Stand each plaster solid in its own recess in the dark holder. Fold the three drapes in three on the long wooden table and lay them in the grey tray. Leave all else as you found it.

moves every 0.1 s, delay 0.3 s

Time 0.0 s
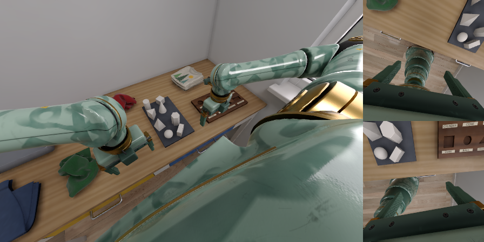C556 R535615334500600500579499562110e603541323 L463599282500600501578499562110e399529252 E462556

hold
E509499
E531497
E563493
E596489
E624486
E642485
E648484
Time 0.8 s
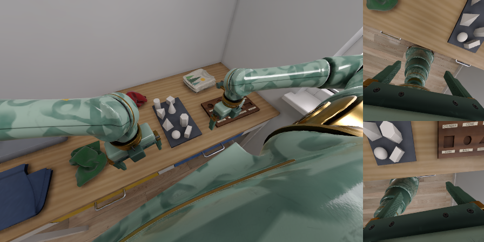C554 R555616324501600500590499544110e620541300 L474599288500600501589499545110e405529272 E473554

E640485
E620487
E589490
E553494
hold
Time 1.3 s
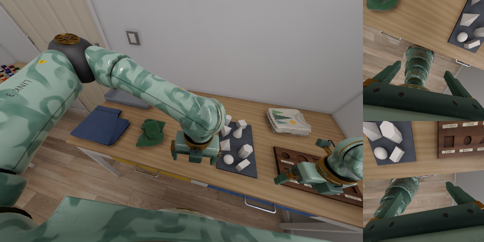C550 R603617262501600500596499473110e635543201 L518601289501600500596499474110e456531324 E515550

hold
hold
hold
hold
hold
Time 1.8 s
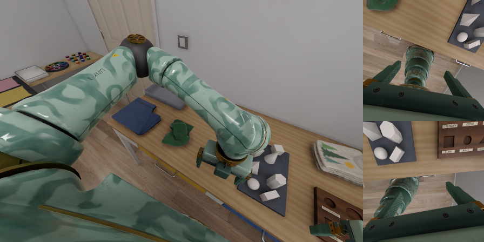C549 R607618243501600500590499456110e627543176 L529601285501600500590499456110e474531330 E526549

L496500508
L492500518
R499499500 L487500528
R499499500 L482500535
L479500537500500501500
L477500535500501501500
L475500532500507500500e460508505
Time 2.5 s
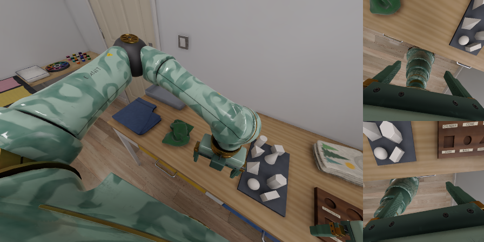C549 R607618243501600500590499456110e627543176 L525601293501600500590499456110e463532333 E526549

L472501529500513500500e459511503
L470501527500516500500
L468501525500517501500
L467501522500517501500
L467502520501517500500
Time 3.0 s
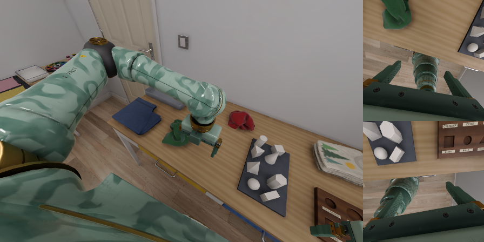C549 R607617243501600500590499456110e627543176 L512602311500600499584499445110e442536335 E526549

L468501518501517500500
L469501516500517500500
L470501513500516500500
L471501511500516500500
L472500507500517501500
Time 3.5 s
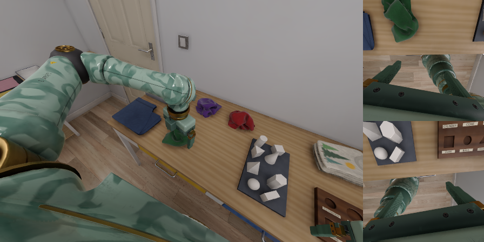C549 R607617243501600500590499456110e627543176 L495602322500600500563500422110e422539332 E526549

L474500505500517501500
L475500503500516500500
L475499502500516500500
L474499501500517500500
L474500501500517500500
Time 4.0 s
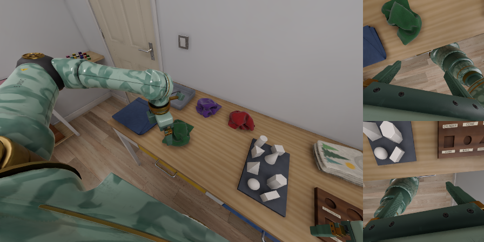C549 R607617243501600500590499456110e627543176 L480603327500600500537500407110e407541325 E526549

L475500502500516500500
L475500502500516501500
L475500502500517501500
L475500502500517500500
L475499502500516500500
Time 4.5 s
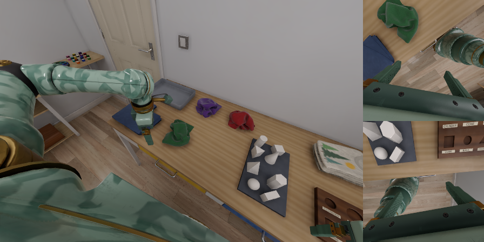C549 R607617243501600500590499456110e627543176 L467603328501600500507500400110e394541316 E526549

L475499501500516500500
L475500501500517500500
L475500502500517500500
L477500502500515500500
L481500501500512500500
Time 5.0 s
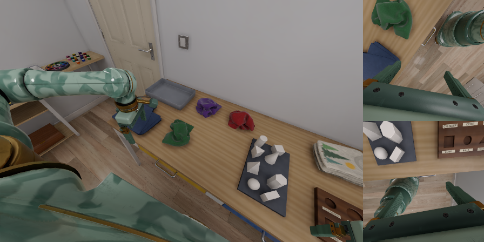C549 R607617243501600500590499456110e627543176 L454603329500600500477500403110e384540305 E526549

L486500501500509501500
L490499501500506501500
L495499500500503500500
hold
L500500500
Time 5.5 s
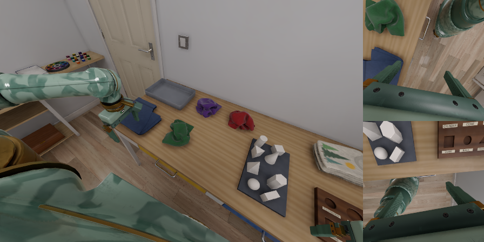C549 R607617243501600500590499456110e627543176 L443603330500600500455500411110e379539298 E526549

hold
hold
B499496506
B498488516
B497478528
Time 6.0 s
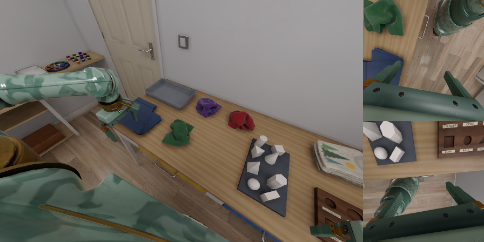C549 R607617243501600500590499456110e627543176 L443603330500600500454500411110e378539297 E526549

B496470538
B495463546
B494458553
B494455558
B494453561
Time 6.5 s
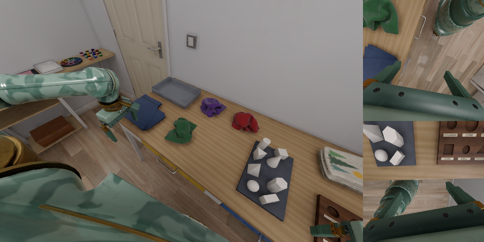C549 R607617243501600500590499456110e627543176 L443603330500600500454500411110e378539297 E526549

B495453560
B495455558
B495459553
B495464546
B496471537
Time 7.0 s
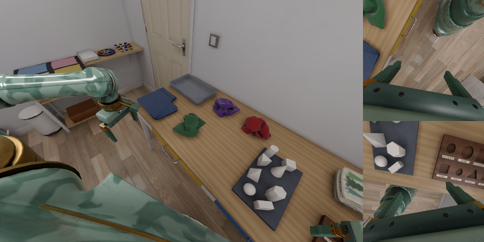C549 R607618243501600500590499456110e627543177 L443602330500600500454500411110e378539297 E526549

B497479526
B498488515
hold
hold
hold
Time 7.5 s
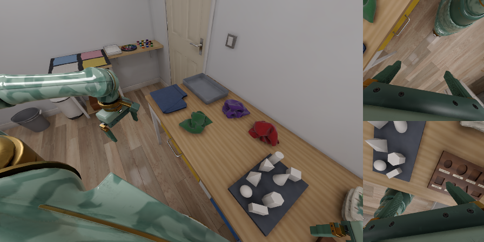C549 R607618243500600500590500456110e627543177 L442602330500600500454500411110e378539297 E526549

hold
hold
hold
hold
hold
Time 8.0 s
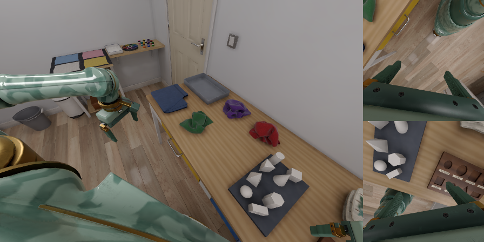C549 R607617243501600500590499456110e627543176 L443603330500600500454500411110e378539297 E526549

R500499500 L500502500
Re501498500 L500505500e500505500
R500499500e501497501 L500510500e500510500
Re501495501 L500513500e500515500
Re501494502 L500515500e500517500
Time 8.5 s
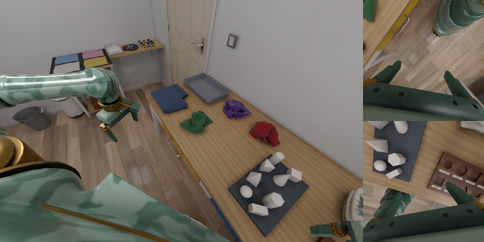C549 R607617243501600500590499456110e627542176 L443603330500600500454500411110e378539297 E526549

R500499499e500493502 L500518500e500518500
Re499492501 L500519500e500519501
Re498493502 L499519500e500519501
R500500500e497494502 L499518500e500519500
Re496495501 L500517499e500517500
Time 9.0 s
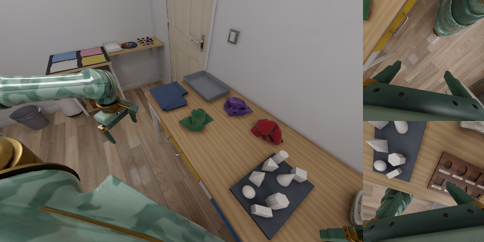C549 R606607240501600500590499456110e626530175 L442603328500600500454500411110e377539295 E526549

R500500500e496496501 L500514499e500514500
Re497498500 L500510499e500511500
R500501500 L500506500e500507500
L500503500
hold
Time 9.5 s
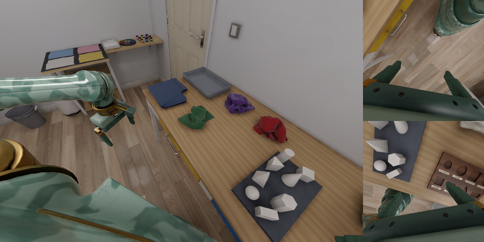C549 R604599238501600500590499456110e623519172 L440602325500600500454500411110e376538292 E526549

R500500499
hold
hold
E498500
E485500
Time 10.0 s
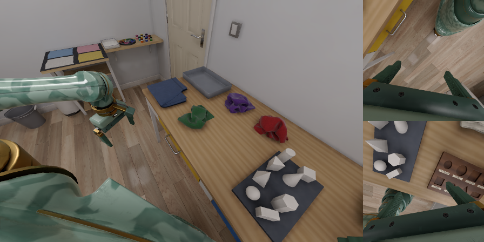C549 R604598237501600500590499456110e623518172 L440603325500600500454500411110e376538292 E526549

E460499
E427497
E395496
E369495
E351494
E345494
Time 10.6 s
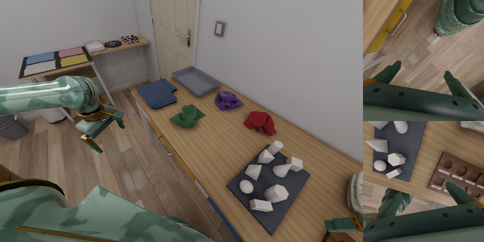C548 R601598256501600500596499473110e632519196 L424603312500600500471500404110e366538269 E515548

E349494
E364495
E389496
E421497
hold
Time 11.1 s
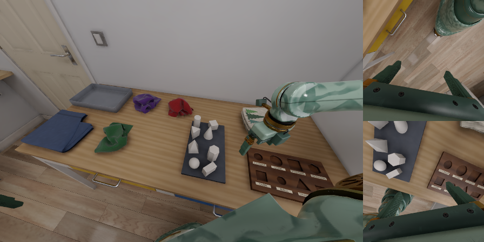C547 R554599319500600500588499548110e618519297 L388603236500600500546500411110e377539164 E471547

hold
hold
hold
hold
hold
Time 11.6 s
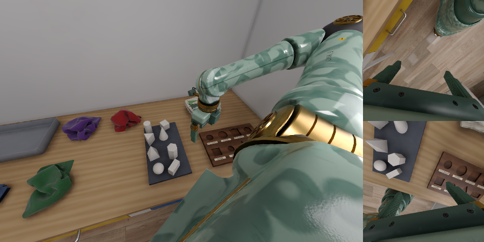C546 R521599332500600501567499574110e589519333 L392604198500600500573500432110e406539127 E451546

hold
R492503500500503500495
R484506500500506500485
R481507500499507499500
R484507501500508500500
R484507502501508501500
R482506500501507500490
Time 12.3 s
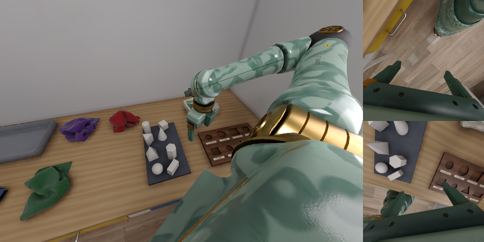C546 R516601332501600500570499571095e586538337 L392604197500600500573500432110e407539127 E451546

R477509499500508500500
R471515500500512500490
R467519499500514500500
R467522497500514500493
R471522496501513501500
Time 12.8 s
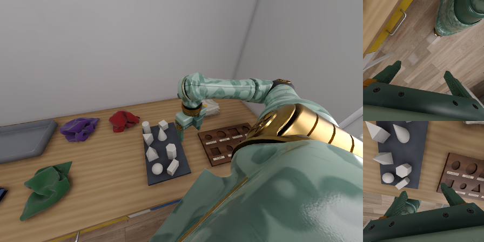C546 R506605333500600500580500560076e575564340 L392604197500600500573500432110e407539127 E451546

R477521496501511501496
R483517497500509501500
R488513497500507500500
R492508498500504500500
hold
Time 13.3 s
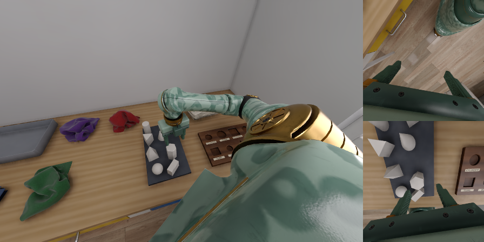C546 R491617331501600500592499540064e560577340 L392604197500600500573500432110e407539127 E451546

hold
hold
hold
R501506500e502508495
R501513500
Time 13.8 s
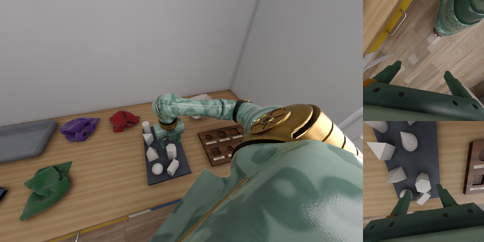C546 R488620331501600500594500535064e558579339 L392604197500600500573500432110e407539126 E451546

R500521499500500501500
R500526499
R500529499
R500528499501499500500
R500522499e502514487
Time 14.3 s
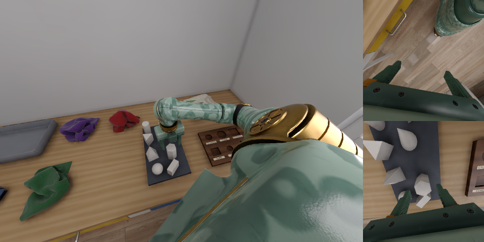C546 R488626331500600500594500535064e560585335 L392603197500600500573500432110e407539126 E451546

R501514500e502510490
R500506500500500501500
hold
hold
R501499500500500500468
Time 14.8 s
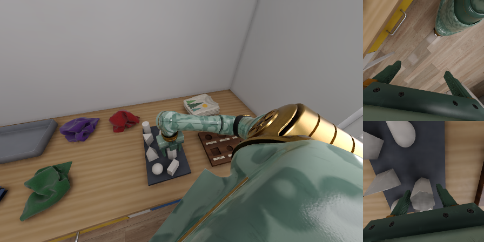C546 R489638330500600500593500536064e560591329 L392604197500600500573500432110e407539127 E451546

hold
hold
R500500500
hold
hold
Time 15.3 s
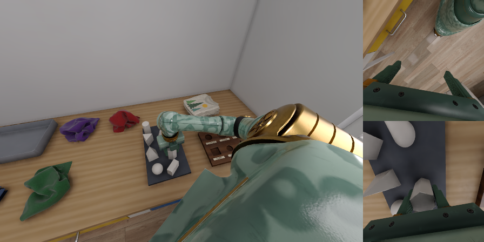C546 R489638330499600500593500536042e561591329 L392604197500600500573500432110e407539126 E451546

R501491500
R502481501
R509474504
R517473507
R526479512
R534487516e534476501
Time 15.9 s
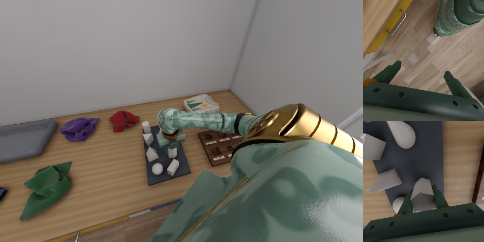C546 R490631331499600500593500536042e562586332 L392604197500600500573500432110e407539126 E451546

R539493518
R541495519
R540497518500501499500
R539498516500502499500e533450498
R534499514e527458495
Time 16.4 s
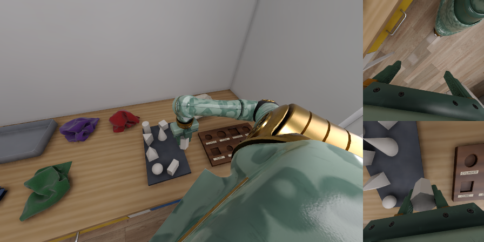C546 R507624339499600500593501536042e580571333 L392603197500600500573500432110e407539126 E451546

R527499510e521484488
R525500509500501500500e519509479
R528500510e520520472
R535500513501502499500e521522467
R541500514501503499500
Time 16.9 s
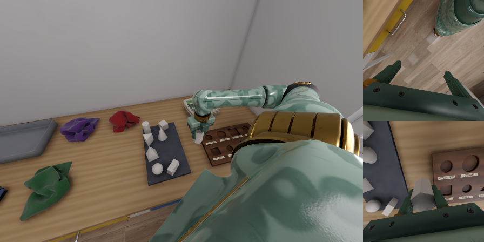C546 R524624346499600500594501534042e594558328 L392604197500600500573500432110e407539126 E451546

R544500515500503499500e517521463
R544500516500503499500e512519467
R544501516500503499500e509515471
R544502516
R544501515500502499500
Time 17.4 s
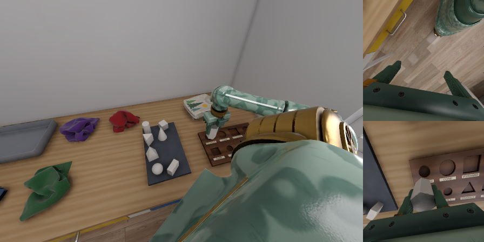C546 R544624353499600500595501531042e603569310 L392603197500600500573500432110e407539126 E451546

R543501515500503499500
R543501515500503499500
R543501516501503499500e500509489
R544501515
R543502515500502499500
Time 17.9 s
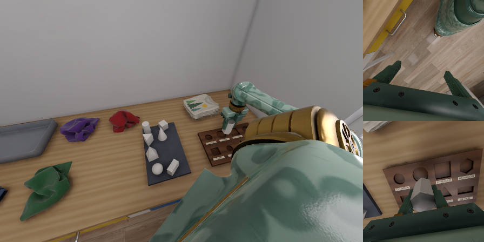C546 R567625362499600500596501527042e606572300 L392604197500600500573500432110e406539126 E451546

R542504516
R540506516500502500500
R535508514
R528509512
R520508509500500499500
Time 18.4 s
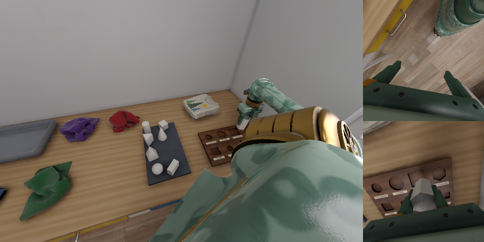C546 R589626370499600500597501523042e605575299 L392603197500600500573500432110e407539126 E451546

R513506506
R506503503
R502501500
hold
hold
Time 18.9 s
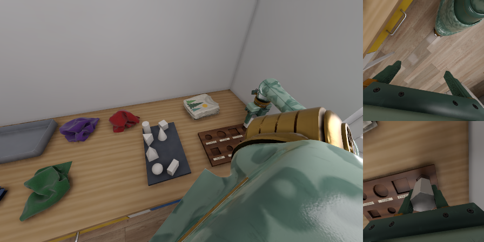C546 R599629374499600500597500523042e604576301 L392603197500600500573500432110e407539126 E451546

hold
R499502499e497505499
R499504498
R500504498
R500504499
R500504499
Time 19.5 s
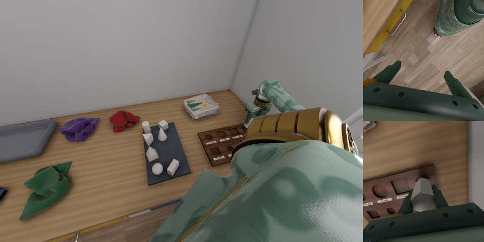C546 R599630374500600500597500523042e603577301 L392604197500600500573500432110e406539126 E451546

R500504499
R500504500
R500504500
R500503500
R500503499
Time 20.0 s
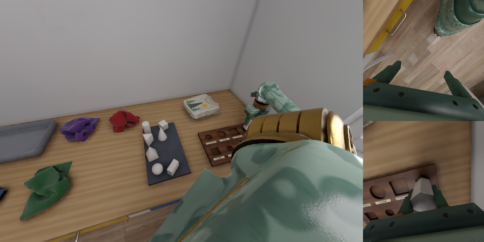C546 R599633373500600500597500523042e602579301 L392604197500600500573500432110e406539126 E451546

R500502499
R500502500
R500502500
R500502500
R500502500
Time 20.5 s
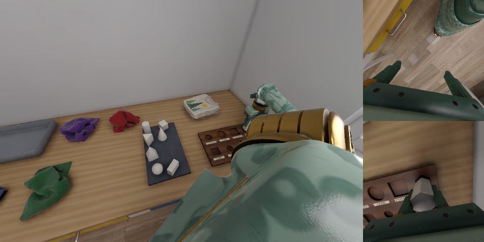C546 R599635373500600500597500523042e602579300 L392604197500600500573500432110e406539126 E451546

R500502500
R500502500
R500502500
R500502500
R500502500
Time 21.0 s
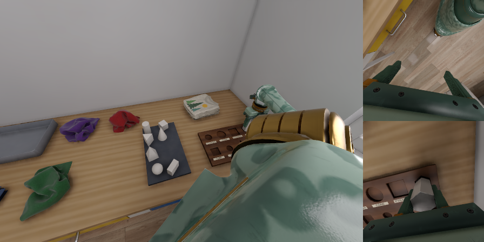C546 R599636373500600500597500523042e601580300 L392604197500600500573500432110e406539126 E451546

R500503499
R500504499
R500499499
hold
hold
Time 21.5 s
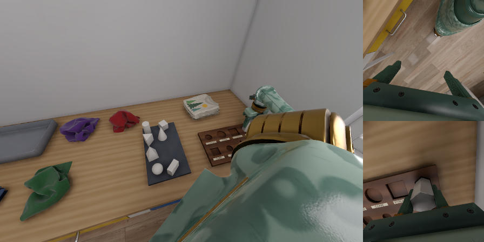C546 R599637374500600500597500523042e601580301 L392604197500600500573500432110e407539127 E451546

hold
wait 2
R500500500500500500514
hold
R500501499
hold
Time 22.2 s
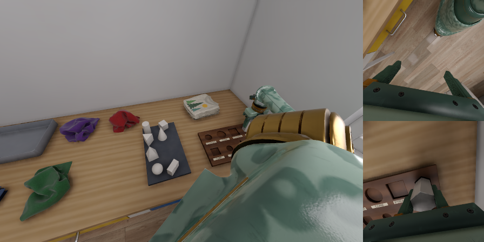C546 R599637373500600500597500523042e601580300 L392604197500600500573500432110e406539126 E451546

hold
R500499500
hold
hold
hold
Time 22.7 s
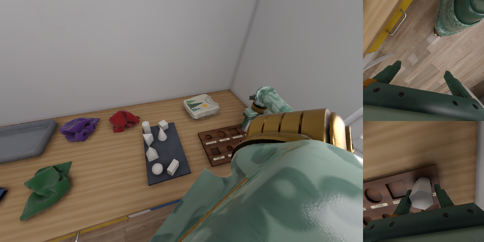C546 R599637373500600500597500523056e601580300 L392604197500600500573500432110e407539126 E451546

R500491500
R500480500
R499468500
R497462498
R487466492
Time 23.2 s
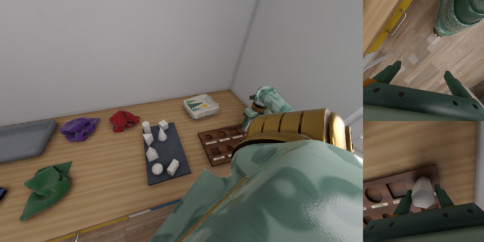C546 R599635373500600500597500523056e602578300 L392604197500600500573500432110e406539126 E451546

R477476487
R467486483499501501500
R461493481e504496494
R459497480e502498496
R458499480
